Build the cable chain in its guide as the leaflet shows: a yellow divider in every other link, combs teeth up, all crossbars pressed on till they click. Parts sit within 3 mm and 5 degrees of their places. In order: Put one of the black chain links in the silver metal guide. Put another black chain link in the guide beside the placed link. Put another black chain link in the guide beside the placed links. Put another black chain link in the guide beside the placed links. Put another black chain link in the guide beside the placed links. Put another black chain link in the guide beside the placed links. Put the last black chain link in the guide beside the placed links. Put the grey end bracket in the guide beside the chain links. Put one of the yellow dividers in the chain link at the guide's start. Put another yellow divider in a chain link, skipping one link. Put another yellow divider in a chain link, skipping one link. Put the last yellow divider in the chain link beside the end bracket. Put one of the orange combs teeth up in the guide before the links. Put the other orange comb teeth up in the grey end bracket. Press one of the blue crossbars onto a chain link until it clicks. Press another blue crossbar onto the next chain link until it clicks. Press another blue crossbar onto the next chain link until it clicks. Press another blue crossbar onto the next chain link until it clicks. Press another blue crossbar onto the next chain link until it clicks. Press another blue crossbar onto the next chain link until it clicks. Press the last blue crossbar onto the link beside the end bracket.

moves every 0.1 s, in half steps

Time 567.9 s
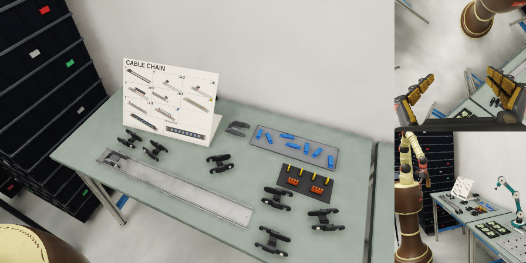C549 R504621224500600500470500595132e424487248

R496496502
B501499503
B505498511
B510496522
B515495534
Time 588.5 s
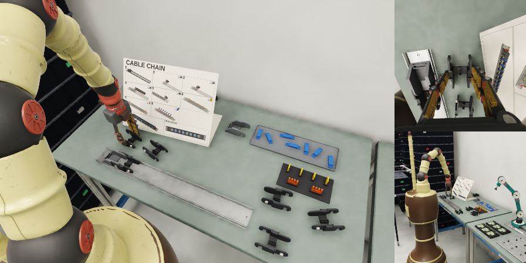C549 R411698420500600500554500584057e418541360

R502454494
R506432485
R512428467500498500500
R522436444500496500500
R530450423497494500500
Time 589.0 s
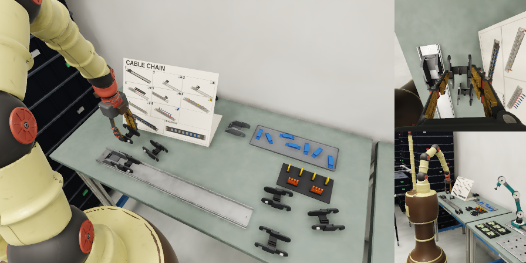C549 R413683414500600501553499585057e421530350

R535466412497494500500
R538476409498492499500
R537486406498492499500
R537494406498494499500
R532506417498494499500
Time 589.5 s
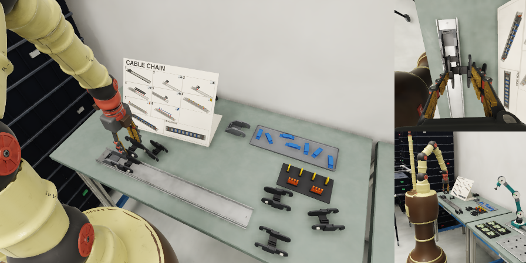C549 R423678391500600501547499588057e426520334

R528520431
R518530459497496500500
R507532480
R502524494
R500514497
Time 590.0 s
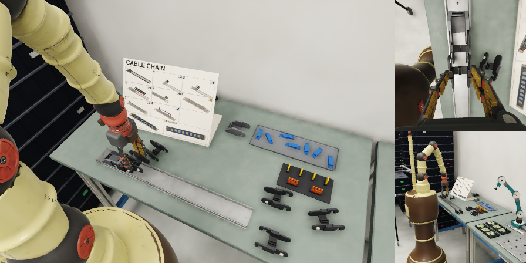C549 R427685381500600499545501589057e428522335

hold
hold
hold
hold
R501498498
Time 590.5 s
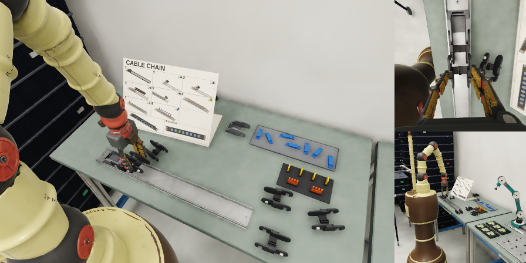C549 R427686381500600500545500589057e428522335

hold
hold
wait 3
R501500498
R501504498
R502508497
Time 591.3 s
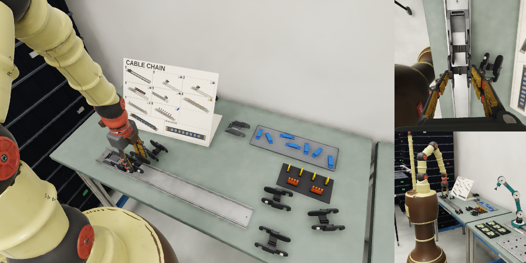C549 R427687381500600500545500589057e428523336

R502508497
R502508497
R501508498
R500508497
R500508497
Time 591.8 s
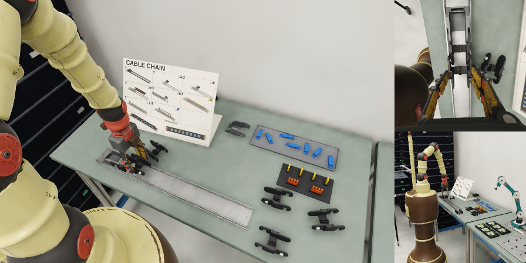C549 R427690381500600500545500589057e428525339

R500508497
R501508498
R501508498
R501508498
R501508498
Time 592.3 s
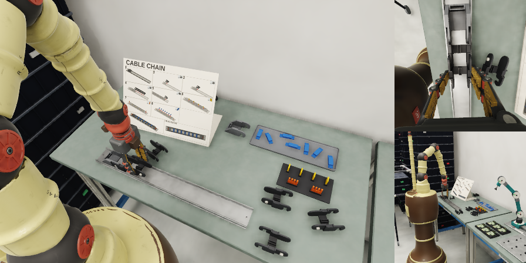C549 R427693381500600500545500589057e428527341

R500508497
R501508496
R501508496
R502508497
R501510498
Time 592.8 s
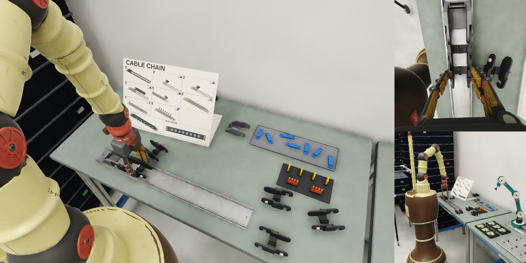C549 R427696381500600500545500589057e428529343

R501510498
R501496498
hold
hold
hold
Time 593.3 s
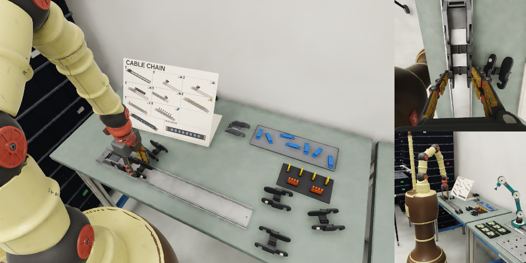C549 R427697381500600500545500589057e428530343

hold
hold
R500496497500500500517
hold
hold
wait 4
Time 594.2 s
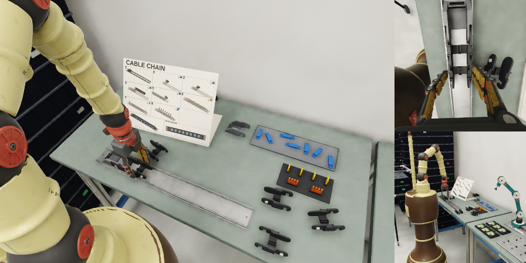C549 R427697381500600500545500589072e428530343

R501498498
hold
hold
hold
R502470497
R509444494501500498506
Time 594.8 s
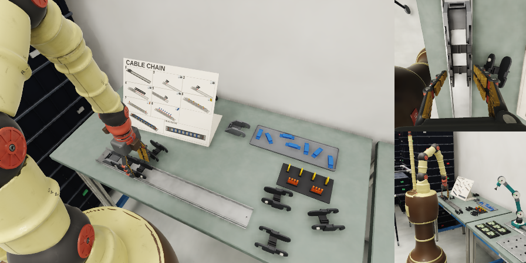C549 R427693382500600500545500589074e428528342

R542438484
R577454467
R607470457
R620482449
R621488440498498499500
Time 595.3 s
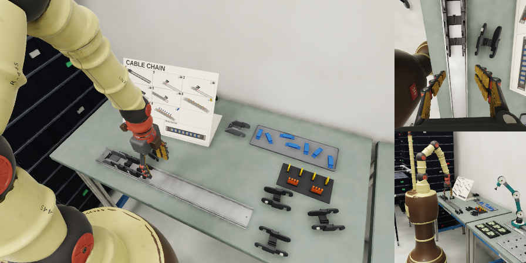C549 R450684373500600501545500589080e439520330

R617486432
R613484427500498497500
R613484424500498497500
R616484424
R614484423497498498500
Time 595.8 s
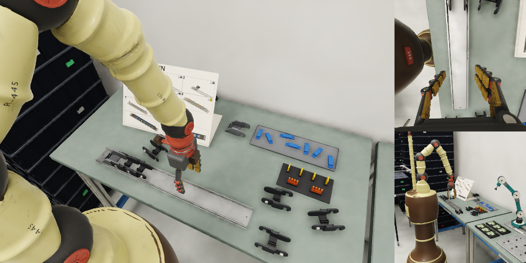C549 R480681355499600502543499590080e453517319

R613484422497496498500
R611486420
R611488420498498496500
R609490419498498496500
R608492418
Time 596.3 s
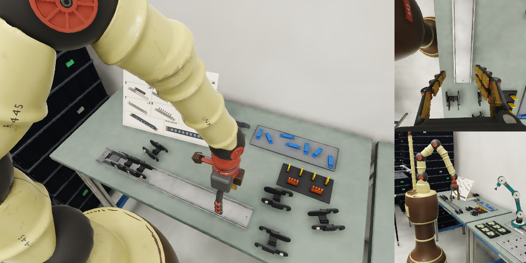C549 R509678336499600502541498591080e465517308

R609492416497498498500
R607496415
R603502417498498499500
R593512425498498499500
R579520437
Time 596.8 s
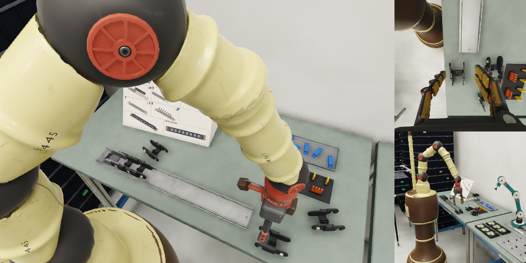C549 R536679316499600502539498592080e480521299

R552530456
R528534476
R510530490498498496500
R501518496
hold
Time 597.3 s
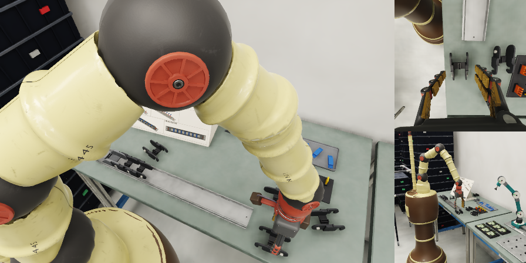C549 R542687311500600501539499592080e489527297

R498500499
R498498499
hold
hold
hold
R494496501
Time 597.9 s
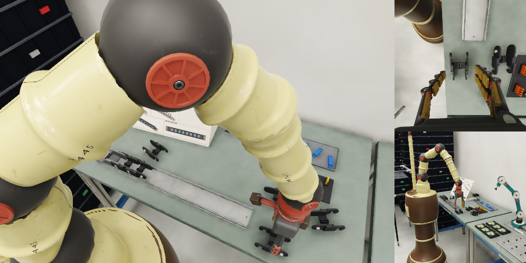C549 R542687311500600501539499592080e489528297

hold
R494496501
hold
hold
hold
R497516498
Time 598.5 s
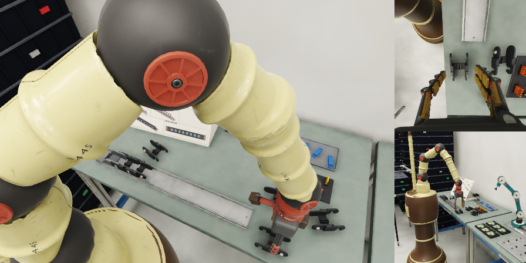C549 R542687312500600501539499592080e489528297

R494536498
R494544498
R498536499
R497524498
R494514498
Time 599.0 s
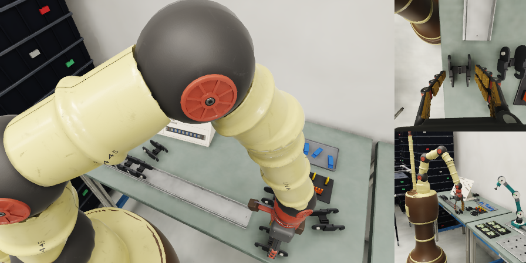C549 R541697311500600501539499592080e495534299

hold
hold
R498496499500500500465
R498498499
hold
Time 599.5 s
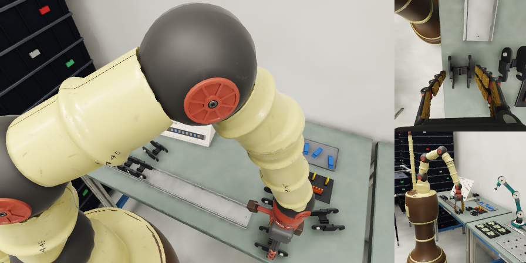C549 R541697311500600501539499592080e495534299

hold
hold
hold
hold
hold
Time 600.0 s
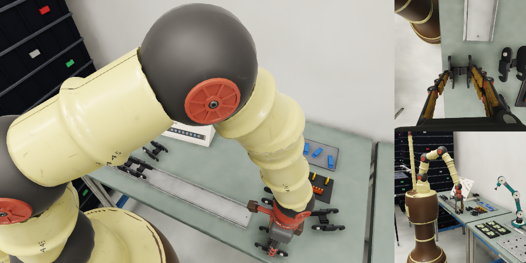C549 R541697311500600501539499592058e495534299

hold
hold
hold
hold
R497468500
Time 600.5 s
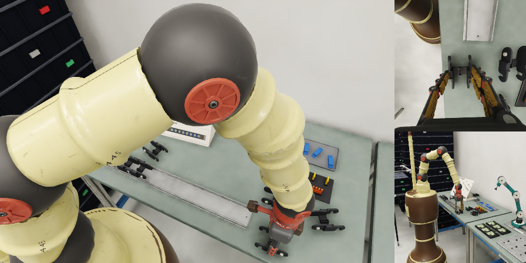C549 R541697311500600501539499592057e495534299

R492442504
R469426519
R437434538
R413450560500502500500
R397470573499502502500
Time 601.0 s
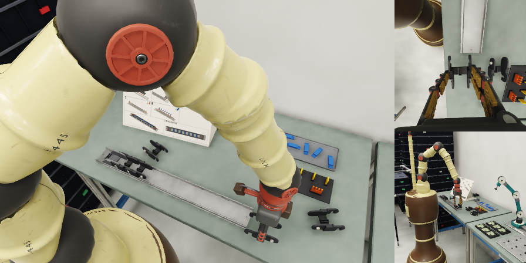C549 R531683319501600501539499592057e480523301

R387486578
R387492578500502503500
R387494578
R386494577503502502500
R387490578503502502500
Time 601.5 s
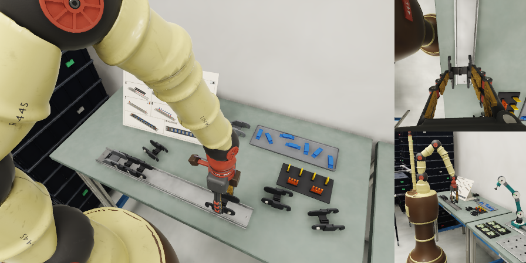C549 R502681339501600499541500591057e464518310

R391484581503504502500
R392478582
R391474581
R388480574502502504500
R383486568
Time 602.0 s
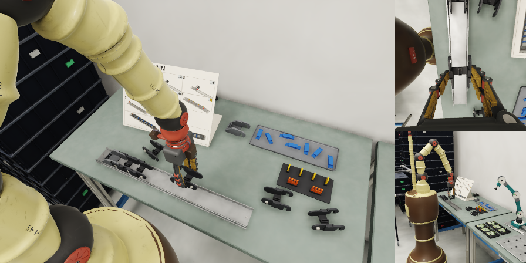C549 R473676359502600500543500590057e447514316

R379494560502502504500
R378500557502502504500
R392514549
R410524541
R442536524
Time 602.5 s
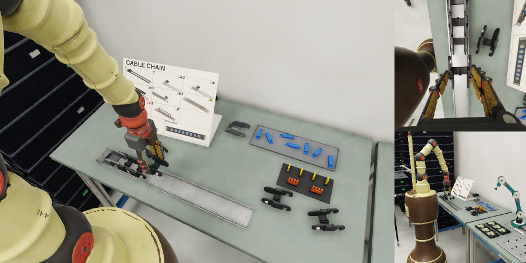C549 R444678373502600499544500590057e435516325

R469540512
R489534502
R498520499
R502508497
hold
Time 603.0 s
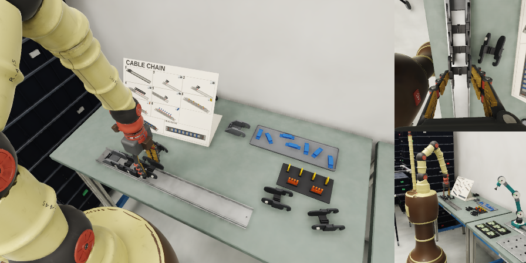C549 R440686375500600500544500590057e435521332

hold
hold
hold
hold
R502498497
hold
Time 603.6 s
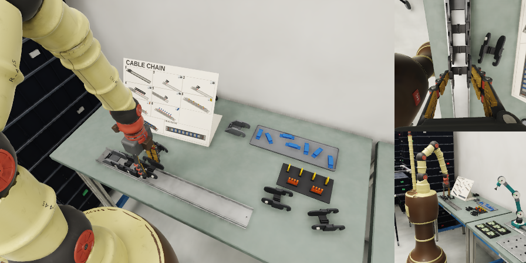C549 R440686375500600500544500590057e435521332

hold
R502496497
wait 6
R500498497
R501502496
R501506496502502501500
R502508497
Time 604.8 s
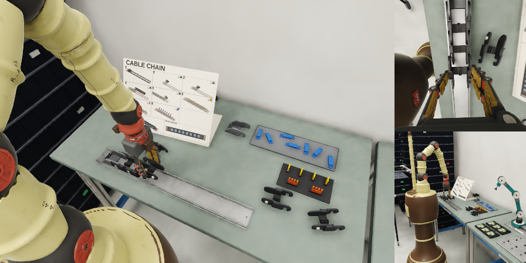C549 R440687374500600500544500590057e435522333

R501508498
R500508497
R500510497
R500510497
R502508497
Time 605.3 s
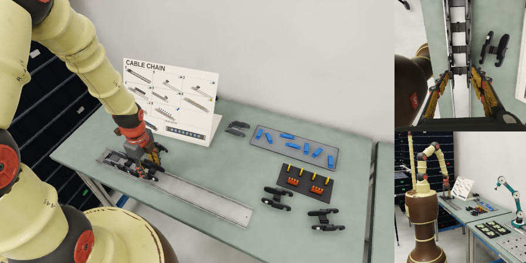C549 R440690375500600500545500589057e436524335

R501508498501500498500
R501508498
R500508497
R500508497
R501508498
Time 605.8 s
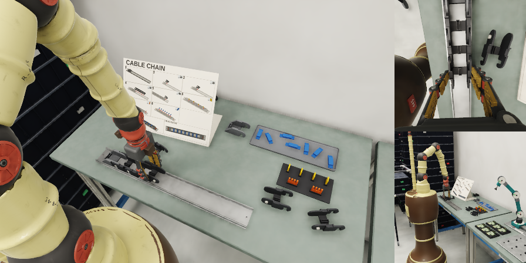C549 R440693374500600501545499589057e436526338

R501508498
R502508497
R501508496
R500510497
R501510498
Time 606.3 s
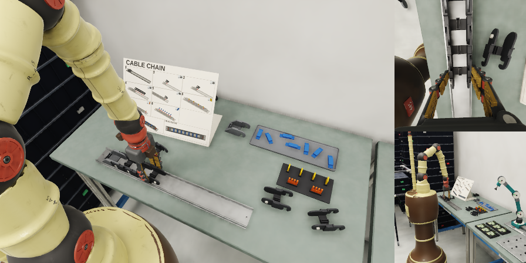C549 R440697374500600501545499589057e436528340

R501508498
R501496498
hold
hold
hold
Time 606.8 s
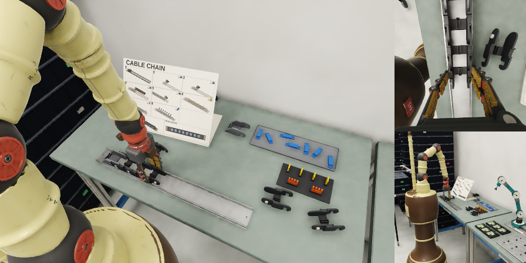C549 R440697375500600501545499589057e436528340

hold
hold
R501498498500500500517
hold
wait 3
R501496496
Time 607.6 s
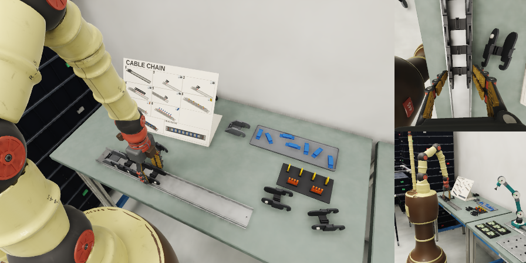C549 R440697375500600501545499589073e436528340

hold
hold
hold
hold
R500476497
R500452503500500500506
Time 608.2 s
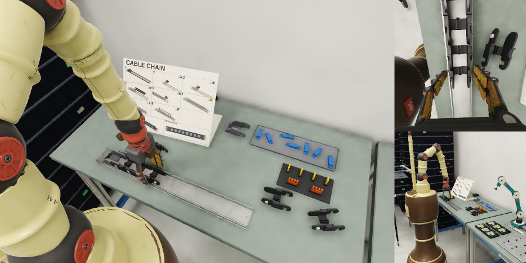C549 R440695375500600500545499589074e436527339

R501438526502504501500
R501440553500510500500
R501450583500516500500
R501464600499522502500
R500482597499522502500
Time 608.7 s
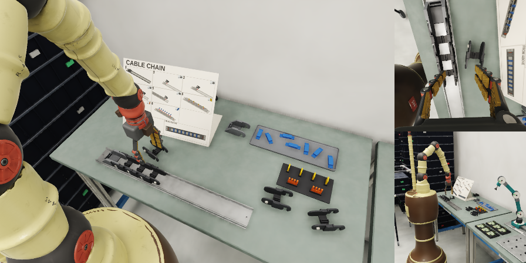C549 R440682390500600501554499584080e434522337

R499496582500520500500
R499512552500514500500
R501522526
R501524506503502500500
R501516498
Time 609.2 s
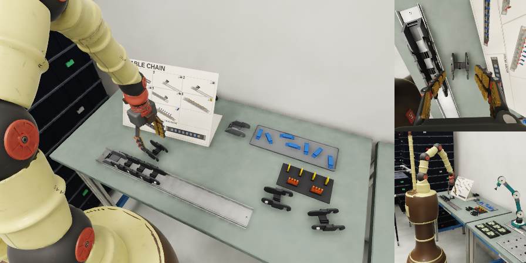C549 R440686404500600499563500578080e435528347

hold
hold
hold
R498516499
R498534499
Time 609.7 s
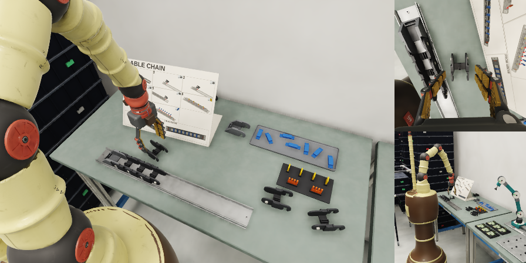C549 R440688404500600500563499578080e435530348

R500544497
R500536497
R500524497
R500512497
R501504498
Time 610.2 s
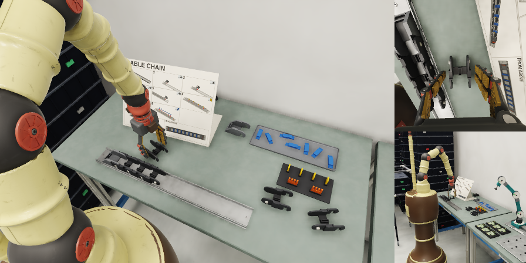C549 R439697404500600500563500578080e435535353

hold
hold
R501496496500500500465
hold
hold
hold
